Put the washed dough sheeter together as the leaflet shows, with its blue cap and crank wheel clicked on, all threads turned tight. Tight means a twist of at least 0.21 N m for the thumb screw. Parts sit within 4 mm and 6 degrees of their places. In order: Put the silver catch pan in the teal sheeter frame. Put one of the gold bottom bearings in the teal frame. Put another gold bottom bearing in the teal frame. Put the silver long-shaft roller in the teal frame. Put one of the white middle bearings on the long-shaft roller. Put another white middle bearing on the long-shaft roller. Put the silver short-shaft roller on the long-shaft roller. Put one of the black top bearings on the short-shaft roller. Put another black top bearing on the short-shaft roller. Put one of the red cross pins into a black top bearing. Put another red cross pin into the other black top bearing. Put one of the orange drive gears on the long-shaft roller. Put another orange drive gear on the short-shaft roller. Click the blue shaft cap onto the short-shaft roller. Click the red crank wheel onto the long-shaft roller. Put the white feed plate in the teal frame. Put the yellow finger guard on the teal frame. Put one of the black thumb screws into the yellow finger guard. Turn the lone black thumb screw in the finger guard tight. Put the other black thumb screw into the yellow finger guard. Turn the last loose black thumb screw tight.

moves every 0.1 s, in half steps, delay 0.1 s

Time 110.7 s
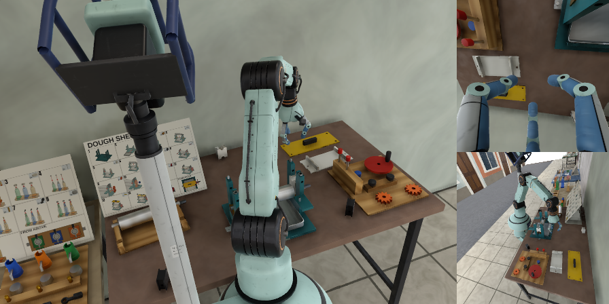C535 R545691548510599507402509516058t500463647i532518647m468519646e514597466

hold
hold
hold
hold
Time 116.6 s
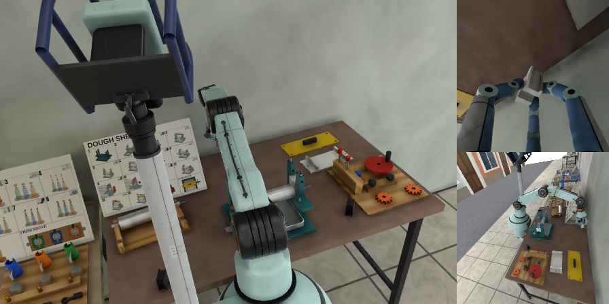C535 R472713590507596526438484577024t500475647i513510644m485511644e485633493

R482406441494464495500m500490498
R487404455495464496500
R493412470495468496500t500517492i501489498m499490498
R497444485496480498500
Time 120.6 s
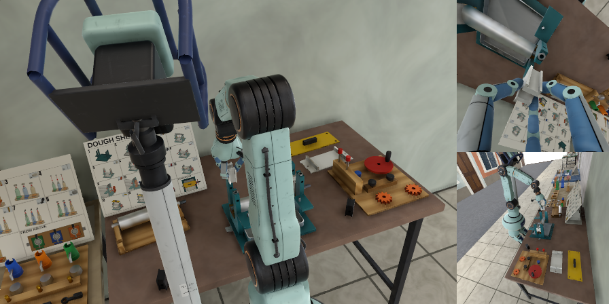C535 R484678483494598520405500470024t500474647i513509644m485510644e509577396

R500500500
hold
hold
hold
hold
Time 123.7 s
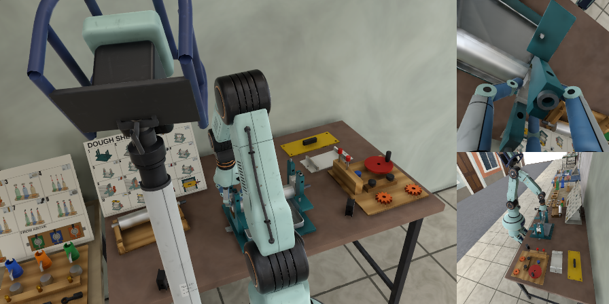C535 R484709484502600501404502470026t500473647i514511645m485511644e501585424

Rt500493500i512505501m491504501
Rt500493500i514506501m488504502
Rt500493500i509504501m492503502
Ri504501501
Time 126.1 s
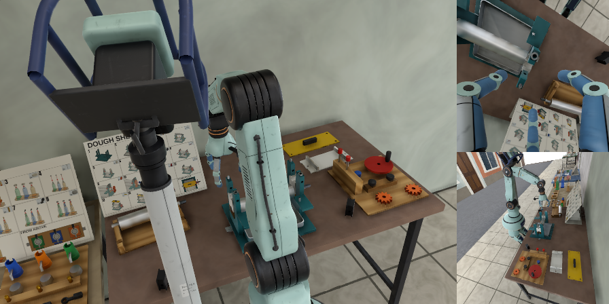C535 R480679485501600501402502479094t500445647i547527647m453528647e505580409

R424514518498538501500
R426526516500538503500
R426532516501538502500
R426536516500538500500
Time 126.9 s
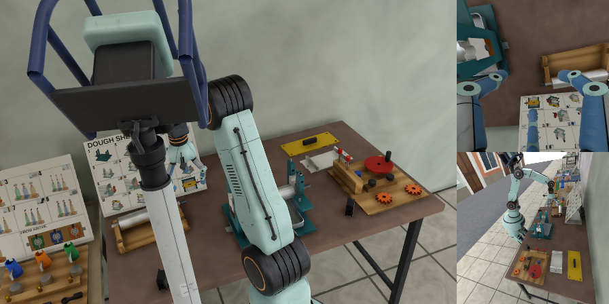C535 R447690492502600500407502536094t500445647i547527647m453528647e491589426

R426546516501538502500
R426546516501538502500
R426548516501538502500
R426548516501538502500
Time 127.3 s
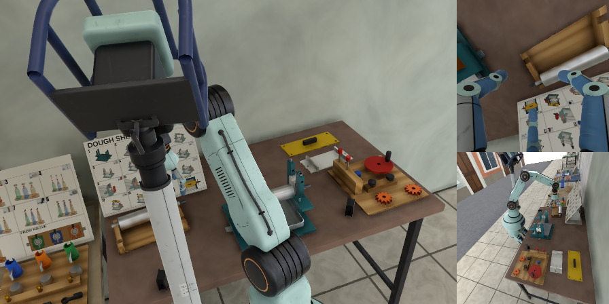C535 R432699495502600499419502558094t500445647i547527647m453528647e480598435

R426550516501538502500
R426550516502538503500
R426550516502538503500
R432548515501534502500
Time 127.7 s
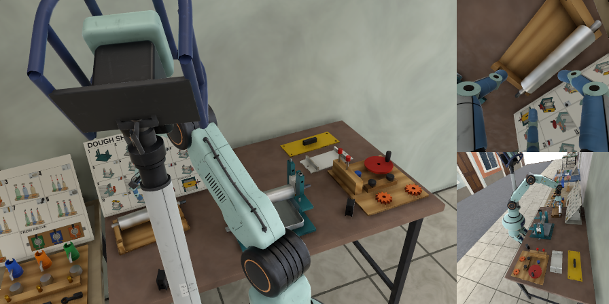C535 R416710499501600499439501579094t500445647i547527647m453528647e468609442

R441542513501530502500
R460528509501520502500
R479516505501510502500
R491506501501504502500
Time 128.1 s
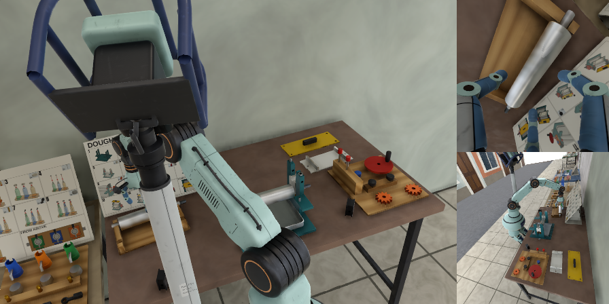C535 R402719501501600499459501591094t500445647i547527647m453528647e459621445

hold
R500500500
hold
hold
R498524501
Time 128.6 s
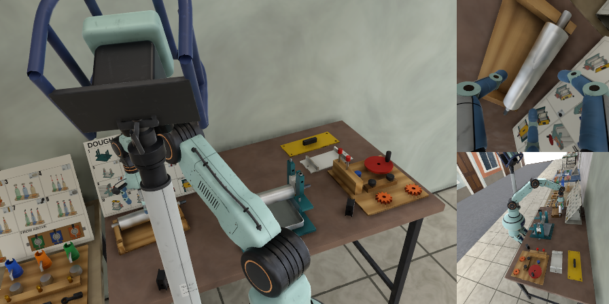C535 R402720501500600500460500592094t500445647i547527647m453528647e459622446

R497550502500502500500
R498560501
R500552500
R502540499
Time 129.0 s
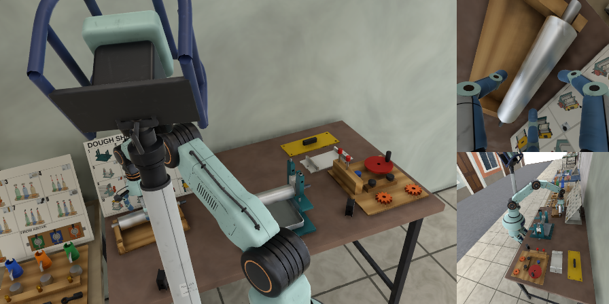C535 R401728502500600500461500592094t500445647i547527647m453528647e457627447

R500528500
R500514500
R500504500
hold
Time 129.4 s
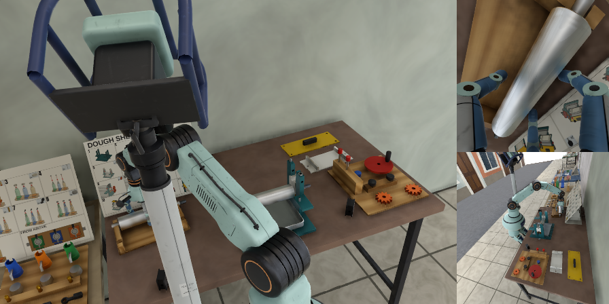C535 R401735502500600500460500592094t500445647i547527647m453528647e456630449

hold
Rt500506500i495497500m505497500
Rt500512500i490494500m510494500
Rt500511500i490494500m510494500
Rt500512500i490494500m510494500
Rt500512500i490494500m510494500
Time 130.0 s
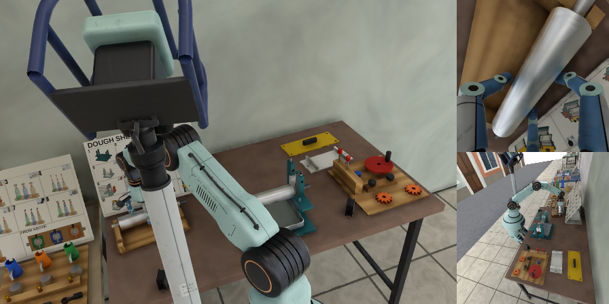C535 R401735502500600500460500592075t500455647i539523647m461523647e456630449

Rt500505500i490494500m510494500
Rt500507498i493495498m507495498
Rt500515495i485490494m515490494
Rt500522493i479486490m521486490
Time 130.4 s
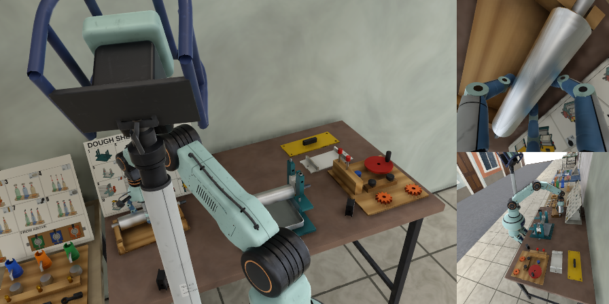C535 R401735502500600500460500592060t500459647i531519647m469519647e456630448

hold
Rt500525492i483485492m516486492
hold
Ri489486494m511486494
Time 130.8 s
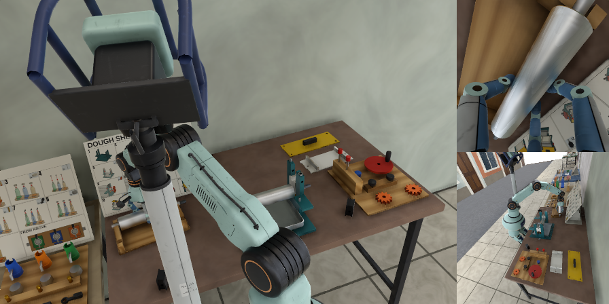C535 R401735502500600500460500592046t500460647i519518643m481518643e456630449

hold
hold
R500494500
R500492500
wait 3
R502470499
R503446500
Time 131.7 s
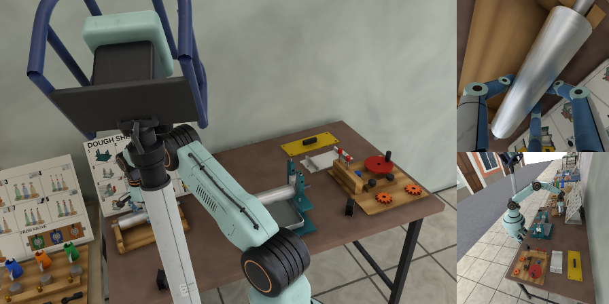C535 R401735502500600500460500592044t500460647i517518643m482518643e456630448

R516428508
R535416514
R555416522499502498500
R571426528
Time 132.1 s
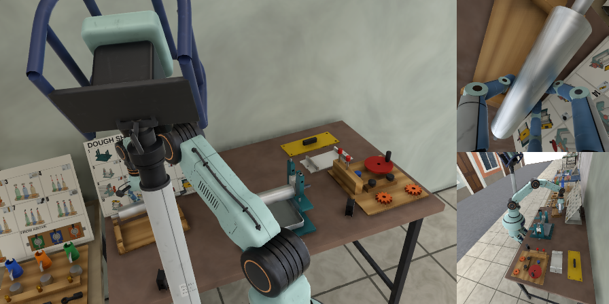C535 R405721503500600500460500592044t500460647i517518643m483518643e460622447

R579436527497502500500
R581438523
R584440521499502498500
R586440517499504498500
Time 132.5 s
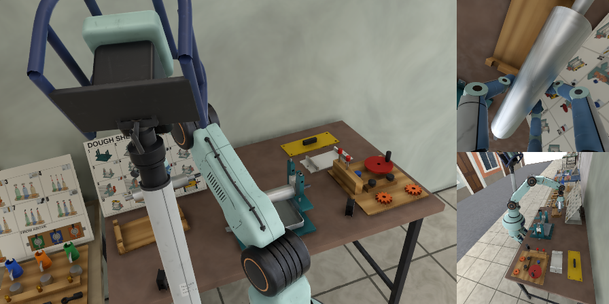C535 R421707509500600500462500592044t500460647i517518643m483518643e471612446

R588442513
R589444508499502498500
R590446502499502498500
R589448498499504498500
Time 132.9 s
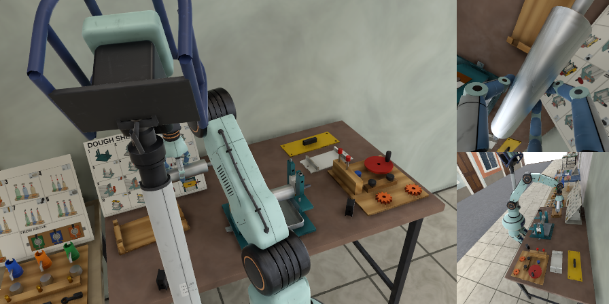C535 R441696512500600500464500593044t500460647i517518643m483518643e482602442

R591450494
R592452488500502500500
R593454482500502500500
R591458476499504498500
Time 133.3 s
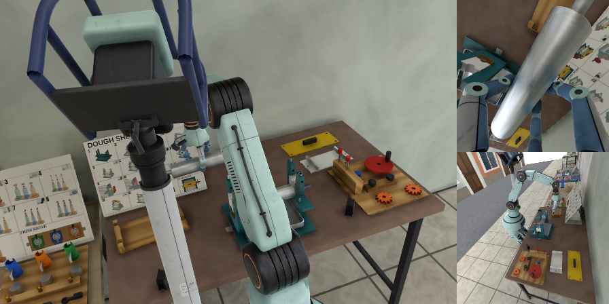C535 R461686511500600500465500594044t500460647i517518643m483518643e493593435

R591464472499504498500
R589470466
R579486463499502498500
R564502466499502498500
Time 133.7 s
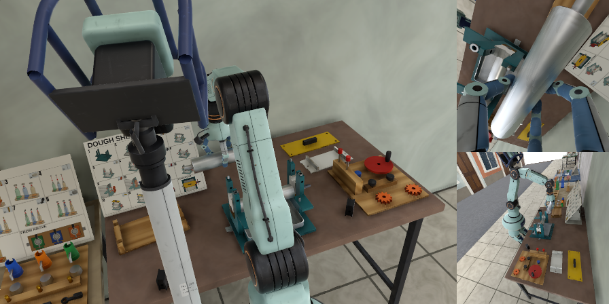C535 R481679505499600500467500595044t500460647i517518643m483518643e501586426

R543506477499502498500
R523500488
R511498495
hold
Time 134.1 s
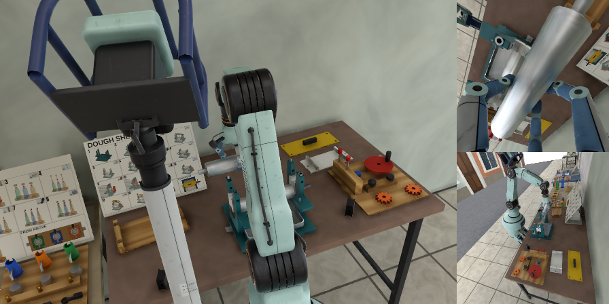C535 R491680500500600500468500595044t500460647i517518643m483518643e504584420

hold
hold
R499494498
hold
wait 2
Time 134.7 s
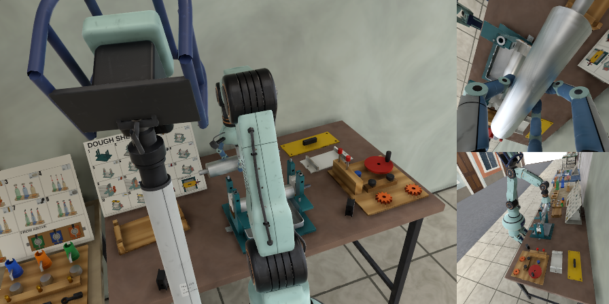C535 R491680499500600500469500595044t500460647i517518643m483518643e504584420

hold
hold
R500498500
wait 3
R526500496
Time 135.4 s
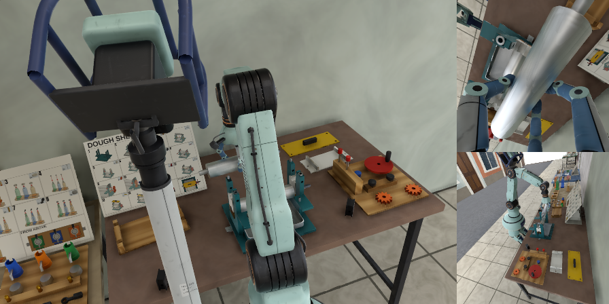C535 R491681499500600500469500595044t500460647i517518643m483518643e504584421

R553504492
R563504489500502503500
R563502489
R562502490
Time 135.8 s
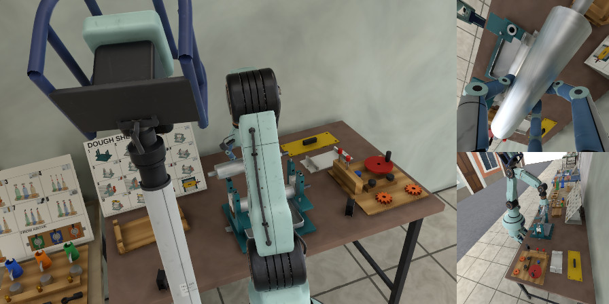C535 R500682498499600500469500595044t500460647i517518643m483518643e507583419

R559508490
R544524493
R526544496
R512556499
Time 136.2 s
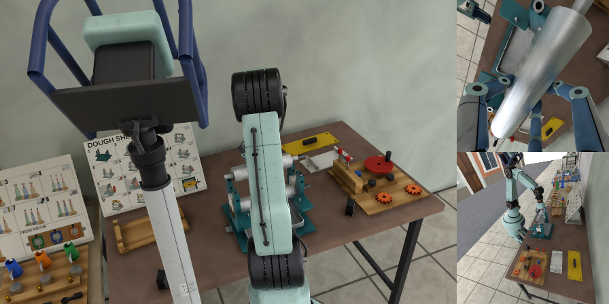C535 R512686496499600500469500595044t500460647i517518643m483518643e509583419

R503558498
R499546498
R499534498
R499528498
